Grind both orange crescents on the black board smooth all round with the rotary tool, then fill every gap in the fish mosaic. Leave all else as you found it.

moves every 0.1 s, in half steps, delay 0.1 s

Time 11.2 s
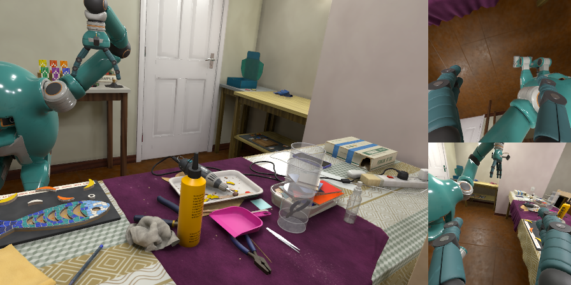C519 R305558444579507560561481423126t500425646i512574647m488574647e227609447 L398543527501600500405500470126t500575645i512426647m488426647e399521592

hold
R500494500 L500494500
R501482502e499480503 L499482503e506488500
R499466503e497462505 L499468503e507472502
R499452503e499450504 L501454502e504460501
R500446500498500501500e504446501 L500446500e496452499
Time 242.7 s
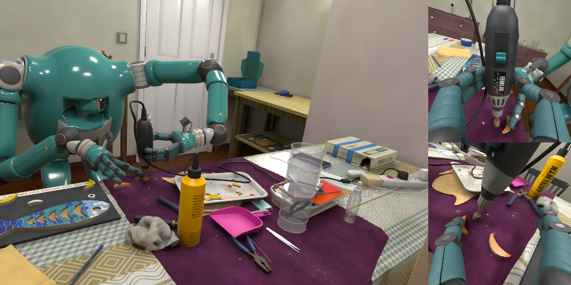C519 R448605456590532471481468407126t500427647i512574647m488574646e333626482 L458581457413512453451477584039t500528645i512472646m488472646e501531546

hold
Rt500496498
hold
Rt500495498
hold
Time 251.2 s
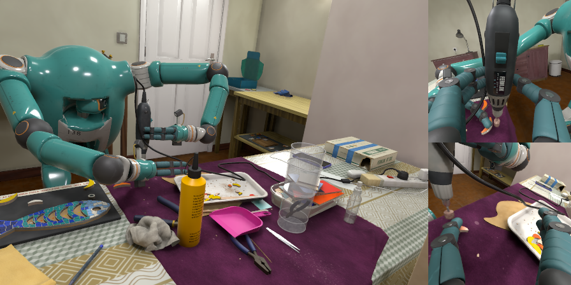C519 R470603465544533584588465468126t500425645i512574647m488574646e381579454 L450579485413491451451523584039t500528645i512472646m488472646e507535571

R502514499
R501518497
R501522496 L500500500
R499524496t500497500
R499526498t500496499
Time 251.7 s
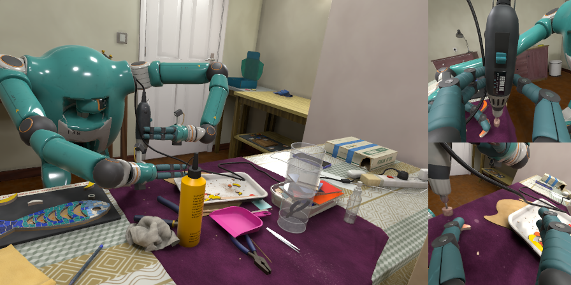C519 R471604464543532584588466467126t500428646i512574647m488574646e384576455 L450579486413492451451523584039t500528645i512472646m488472646e507535571

R501528497
Rt500493497
hold
R499526498t500492497
Rt500491497
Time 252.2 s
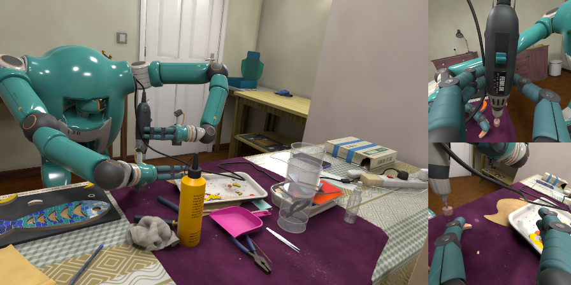C519 R471605464543532585589468467126t500429647i512574647m488574646e385575456 L450579486413492451451523584039t500528645i512472646m488472646e507535570

Rt500491496
Rt500490495
Rt500490495
Rt500489495
hold
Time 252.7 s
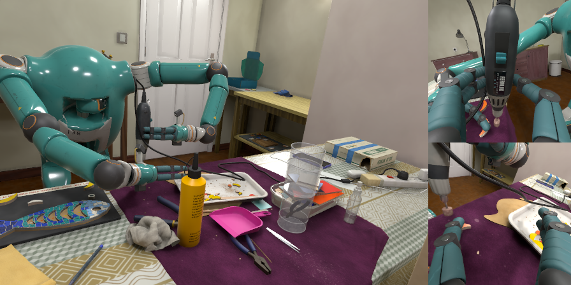C519 R471605464543532585589468467126t500426646i512574647m488574646e385575456 L450579486413492452451523584039t500528645i512472646m488472646e507535571

hold
Rt500493496
hold
hold
hold
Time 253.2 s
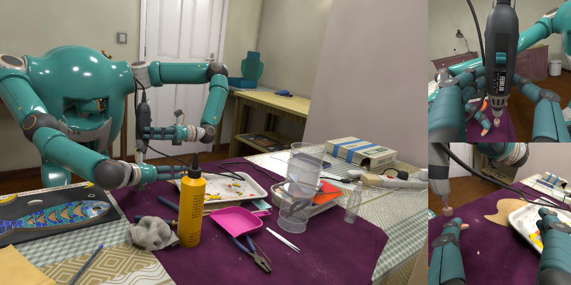C519 R471605464543532585589469467126t500424645i512574647m488574646e385575456 L450579486413492452451523584039t500528645i512472646m488472646e507535571

Rt500494497
hold
hold
hold
Rt500495498
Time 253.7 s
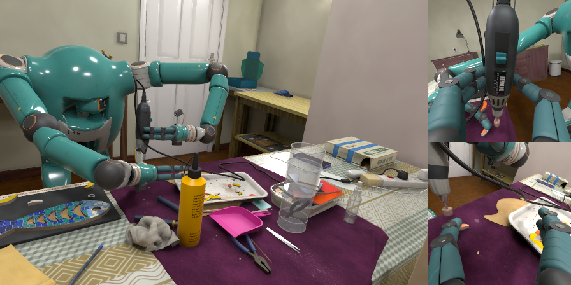C519 R471605464543532585589469467126t500424645i512574647m488574646e385575456 L450579486413492452451523584039t500528645i512472646m488472646e507535571

hold
hold
Rt500495498
hold
hold
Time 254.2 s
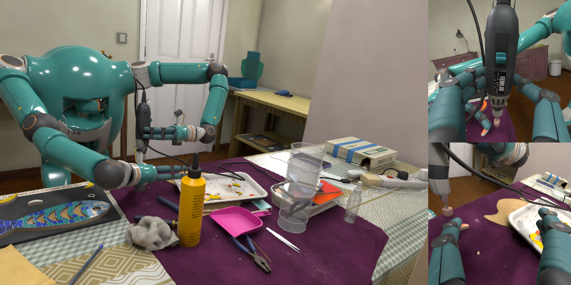C519 R471605464543532585589469467126t500424645i512574647m488574646e385575456 L450579486413492452451523584039t500528645i512472646m488472646e507535571

hold
Rt500496498
hold
hold
Rt500496499
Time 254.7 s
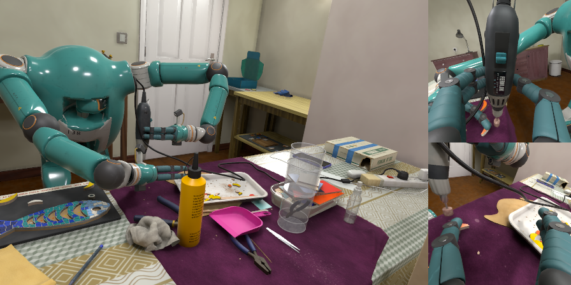C519 R471605464543532585589469467126t500424645i512574647m488574646e385575456 L450579486413492452451523584039t500528645i512472646m488472646e507535571

hold
L501500497
L500504494
L499508490
Rt500496498 L497512486
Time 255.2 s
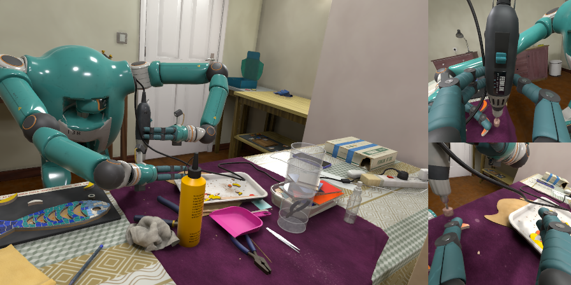C519 R471605464543532585589469467126t500424646i512574647m488574646e385575456 L450579485413492451451523584039t500528645i512472646m488472646e507535570

L499512484
L502508487
L503502491
L504500492
L504498492
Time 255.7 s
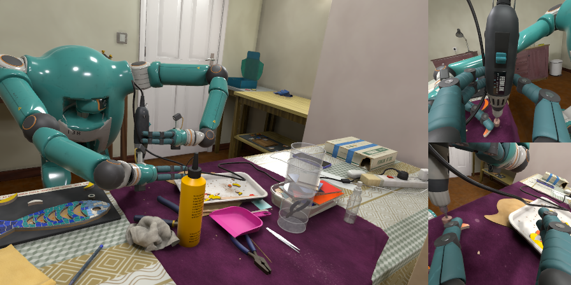C519 R471605464543532585589469467126t500424646i512574647m488574646e385575456 L449581482413491452451523584039t500528645i512472646m488472646e507537567

Rt500497498 L502498493
hold
L501500496
Rt500496498
hold
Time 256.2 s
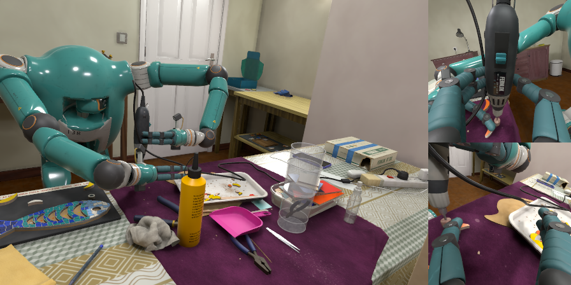C519 R471605464543532585589469467126t500425645i512574647m488574646e385575456 L449581481413491452451522584039t500528645i512472646m488472646e507537566

hold
L502500499
hold
hold
L501500497
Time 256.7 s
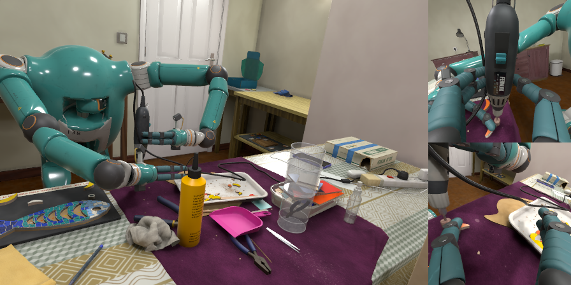C519 R471605464543532585589469467126t500425645i512574647m488574646e385575456 L449581481413491452451522584039t500528645i512472646m488472646e507537566

hold
L499498496
hold
hold
L501500497
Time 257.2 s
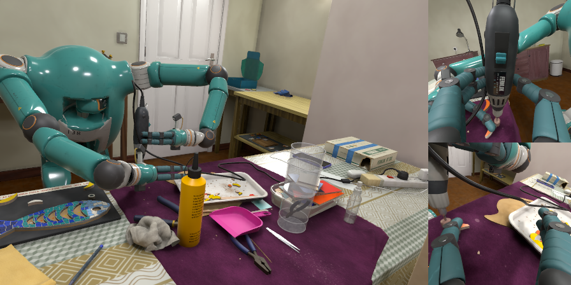C519 R471605464543532585589469467126t500425645i512574647m488574646e385575456 L449581481413491451451522584039t500528645i512472646m488472646e507537566

L501500496
L499500496
hold
hold
L501500496
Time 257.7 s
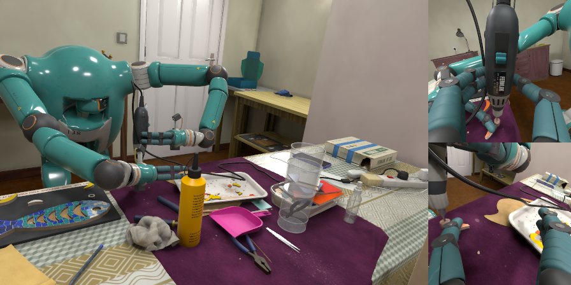C519 R471605464543532585589469467126t500425645i512574647m488574646e385575456 L449581481413492451451522584039t500528645i512472646m488472646e507537565

Rt500496499
hold
L499498498
Rt500495498
L499498496
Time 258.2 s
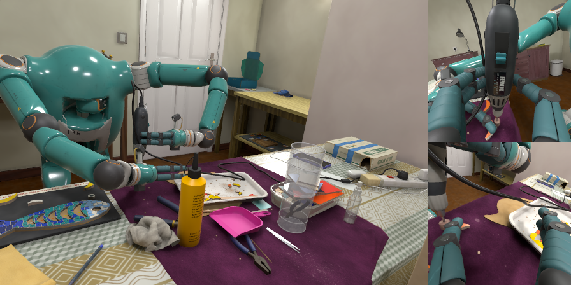C519 R471605464543532585589469467126t500425646i512574647m488574646e385575456 L449581480413492452451522584039t500528645i512472646m488472646e507537565

hold
hold
L501500497
Le500496494
L501500496
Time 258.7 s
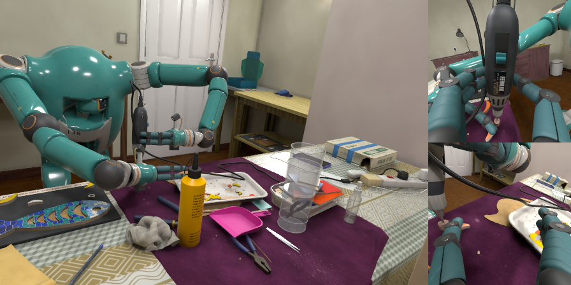C519 R471605464543532585589469467126t500425646i512574647m488574646e385575456 L448581480413492451451523584039t500528645i512472646m488472646e507537565

Rt500495497
hold
hold
hold
Rt500494498
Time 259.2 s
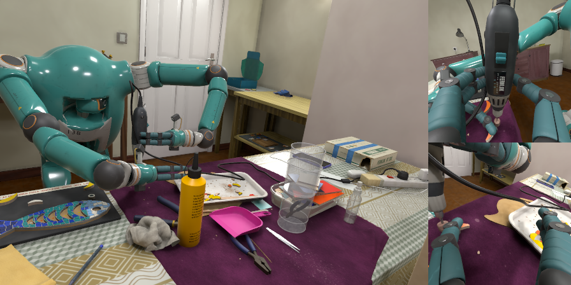C519 R471605464543532585589469467126t500425645i512574647m488574646e385575456 L448581480413492452451523584039t500528645i512472646m488472646e507537564

hold
hold
hold
hold
hold
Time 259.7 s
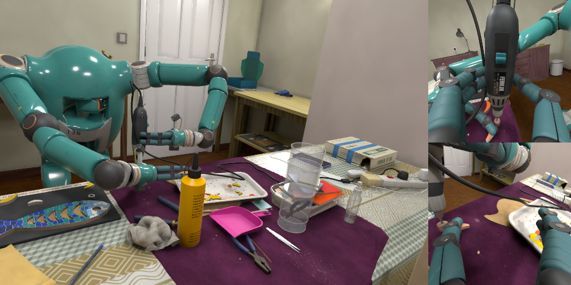C519 R471605464543532585589469467126t500425646i512574647m488574646e385575456 L448581480413491452451523584039t500528645i512472646m488472646e507537564

Rt500494497
hold
L499498498
L499498496
hold
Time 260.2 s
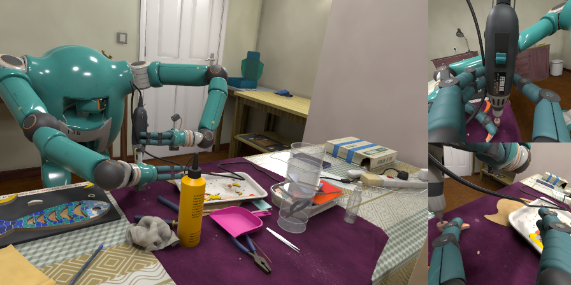C519 R471605464543532585589469467126t500425645i512574647m488574646e385575456 L448581480413491452451522584039t500528645i512472646m488472646e507537564

L501500496
hold
hold
L499500498
L499500496
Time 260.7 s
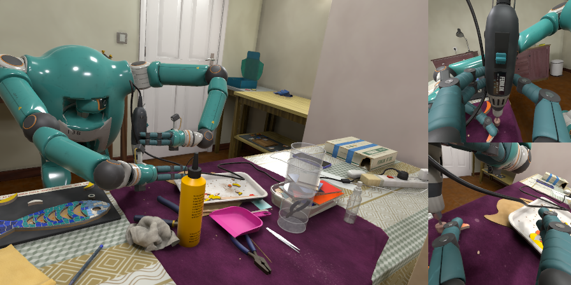C519 R471605464543532585589469467126t500425645i512574647m488574646e385575456 L448581479413491452451523584039t500528645i512472646m488472646e507537563

hold
hold
L501500497
hold
L501500496
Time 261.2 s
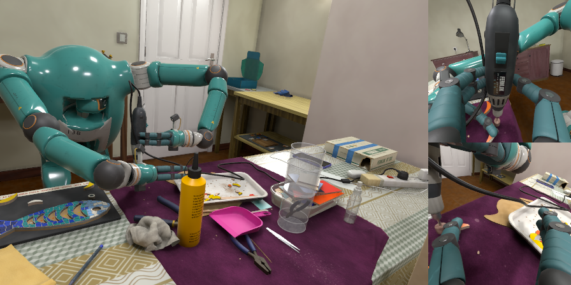C519 R471605464543532585589469467126t500425645i512574647m488574646e385575456 L448581479413492452451523584039t500528645i512472646m488472646e507537563

hold
hold
L499498498
L499498496
hold
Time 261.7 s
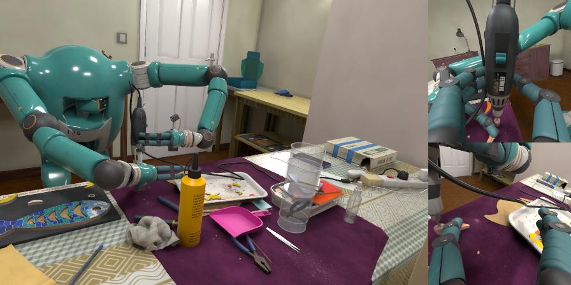C519 R471605464543532585589469467126t500425645i512574647m488574646e385575456 L448581478413492452451522584039t500528645i512472646m488472646e507537563

L501500496
hold
hold
hold
hold
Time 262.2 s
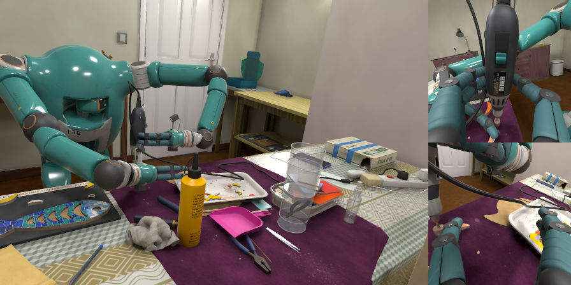C519 R471605464543532585589469467126t500425645i512574647m488574646e385575456 L447581478413491452451523584039t500528645i512472646m488472646e507537562

hold
hold
hold
Rt500495498
L501500497
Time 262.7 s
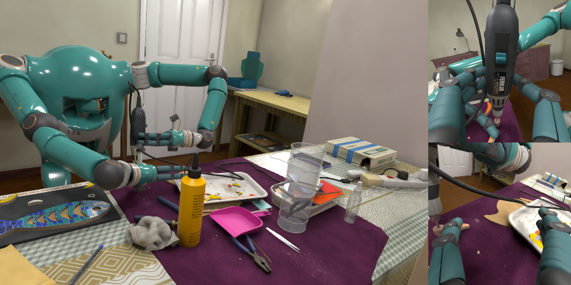C519 R471605464543532585589469467126t500425645i512574647m488574646e385575456 L447581478413491452451523584039t500528645i512472646m488472646e507537562

hold
hold
L501500496
hold
hold
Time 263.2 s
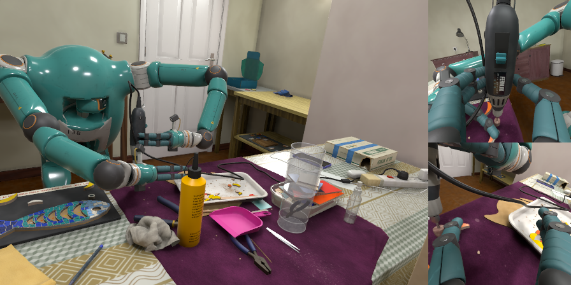C519 R471605464543532585589469467126t500425646i512574647m488574646e385575456 L447581477413491452451523584039t500528645i512472646m488472646e507537562

L501498497
hold
hold
Rt500495498 L501500497
L501500496
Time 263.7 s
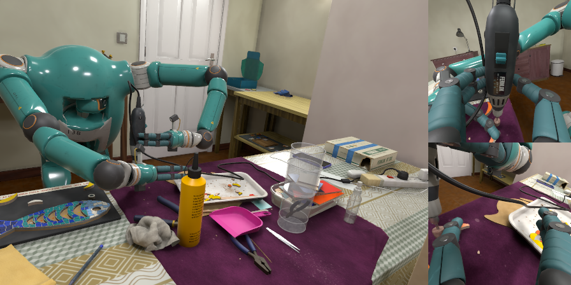C519 R471605464543532585589469467126t500425646i512574647m488574646e385575456 L447581477413491452451522584039t500528645i512472646m488472646e507537562

hold
hold
L499498498
hold
hold
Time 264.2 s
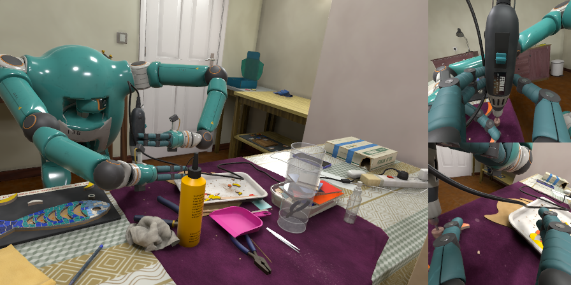C519 R471605464543532585589469467126t500425646i512574647m488574646e385574456 L447581477413492452451522584039t500528645i512472646m488472646e506537561

L501500497
L501500496
hold
hold
hold
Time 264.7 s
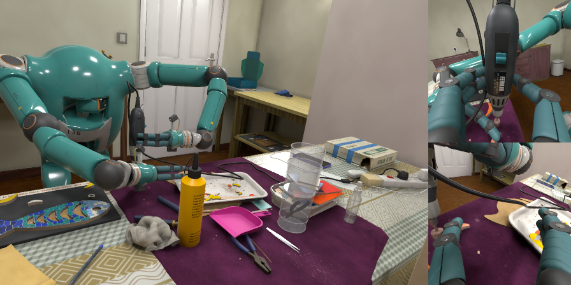C519 R471605464543532585589469467126t500425646i512574647m488574646e385574456 L447581476413492452451523584039t500528645i512472646m488472646e506537561

Rt500494497
hold
hold
hold
L501500497
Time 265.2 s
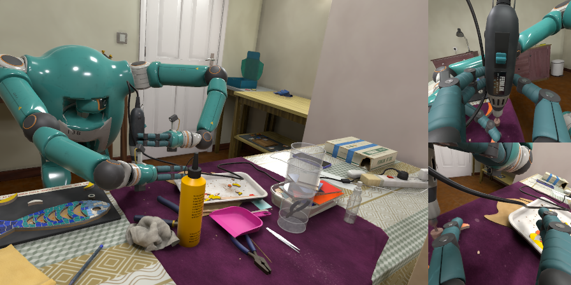C519 R471605464543532585589469467126t500425645i512574647m488574646e385575456 L447581476413492452451523584039t500528645i512472646m488472646e506537561

hold
Rt500495498 L501498496
hold
hold
L503500497
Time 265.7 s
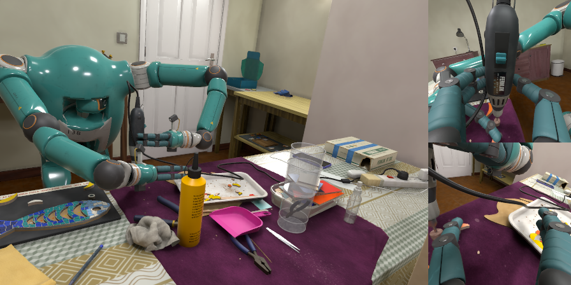C519 R471605464543532585589469467126t500425645i512574647m488574646e385575456 L447581476413491452451523584039t500528645i512472646m488472646e506537561

hold
Rt500495498 L503500495
hold
hold
L501500497
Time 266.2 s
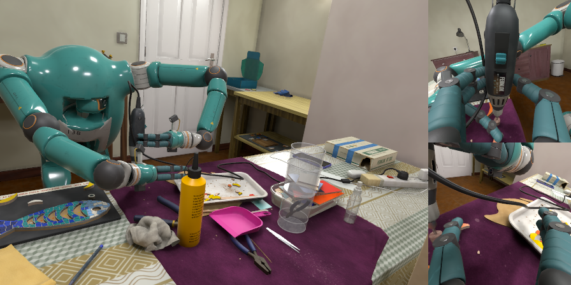C519 R471605464543532585589469467126t500425646i512574647m488574646e385575456 L447581475413491452451522584039t500528645i512472646m488472646e506538560

hold
L503500497
hold
hold
L501498497
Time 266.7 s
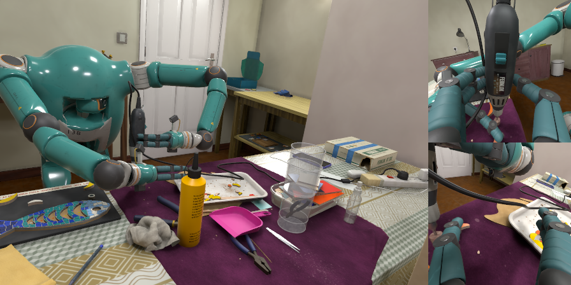C519 R471605464543532585589468467126t500426646i512574647m488574646e385575456 L447581475413491452451522584039t500528645i512472646m488472646e506538560

hold
hold
L501500497
Rt500494497
L501500497
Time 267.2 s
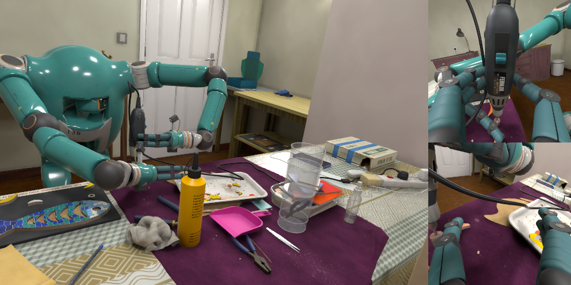C519 R471605464543532585589468467126t500426646i512574647m488574646e385575456 L447581475413491452451523584039t500528645i512472646m488472646e506538560

hold
hold
hold
hold
L497500497
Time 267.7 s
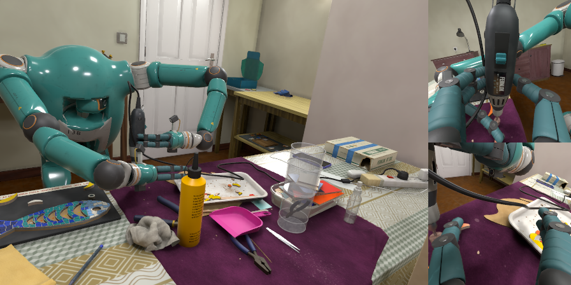C519 R471605464543532585589468467126t500426646i512574647m488574646e385575456 L447581475413491452451523584039t500528645i512472646m488472646e506538560

L492498494
Rt500494498 L491496499
L491492505
L493490511
Rt500495498 L496490512
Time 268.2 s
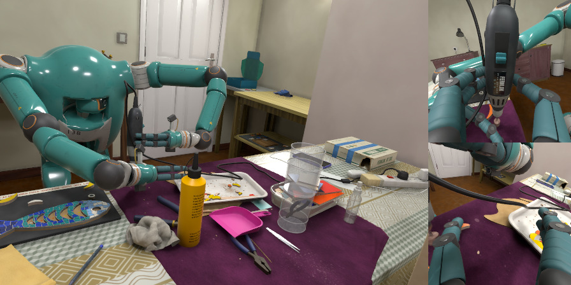C519 R471605464543532585589468467126t500426646i512574647m488574646e385575456 L446581475413492451451523584039t500528645i512472646m488472646e506537560

Rt500494497 L498494507
hold
hold
hold
hold
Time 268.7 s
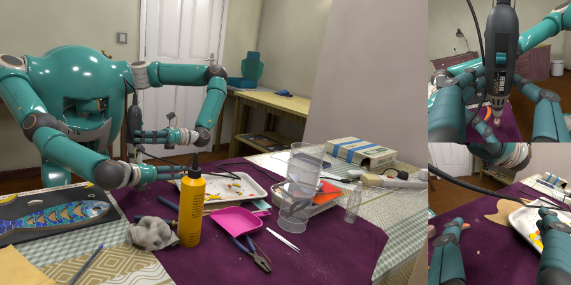C519 R471605464543532585589468467126t500426646i512574647m488574646e385575456 L445579477413492451451523584039t500528645i512472646m488472646e506536562

hold
hold
hold
hold
hold
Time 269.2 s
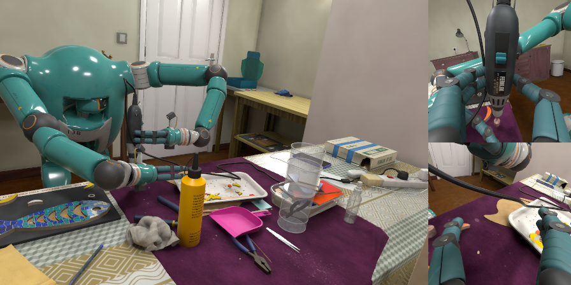C519 R471605464543532585589468467126t500426646i512574647m488574646e385575456 L445579477413492452451523584039t500528645i512472646m488472646e506537562

hold
hold
hold
hold
R499520498 L500492500
